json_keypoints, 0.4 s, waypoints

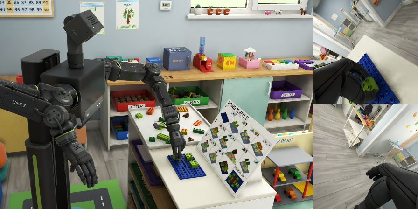R 278 -442 272, -1 0 -100, 92 -39 -1, 81, tips 13 -10 103, 18 89 104, 3 90 105, -11 90 102, -24 88 86. L 480 145 38, 13 5 -99, -50 87 -2, 26, tips 13 -19 105, 20 -58 105, 5 -59 105, -8 -36 47, -18 -35 43. Base. Camera 675 -1260 910, -19 90 -40, 97 23 5
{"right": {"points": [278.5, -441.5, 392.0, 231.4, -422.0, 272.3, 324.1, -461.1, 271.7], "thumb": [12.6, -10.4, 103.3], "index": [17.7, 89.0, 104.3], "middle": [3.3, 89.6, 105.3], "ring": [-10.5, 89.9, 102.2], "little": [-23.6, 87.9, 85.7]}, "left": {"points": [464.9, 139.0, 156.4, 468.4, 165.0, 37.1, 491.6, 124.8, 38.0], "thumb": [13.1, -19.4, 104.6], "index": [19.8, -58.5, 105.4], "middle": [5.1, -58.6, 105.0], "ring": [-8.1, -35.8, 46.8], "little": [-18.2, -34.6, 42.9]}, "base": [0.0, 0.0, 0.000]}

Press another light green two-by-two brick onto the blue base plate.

{"right": {"points": [278.5, -441.4, 392.0, 231.5, -421.9, 272.3, 324.2, -461.0, 271.8], "thumb": [12.5, -10.3, 103.3]}, "left": {"points": [464.9, 139.4, 155.7, 472.5, 159.0, 36.5, 488.3, 131.7, 37.2], "thumb": [14.1, -38.4, 99.7], "index": [18.7, -48.7, 103.3], "middle": [5.2, -50.6, 103.0], "ring": [-8.2, -35.9, 46.5], "little": [-18.0, -34.7, 43.0]}, "base": [-0.1, 0.0, 0.000]}
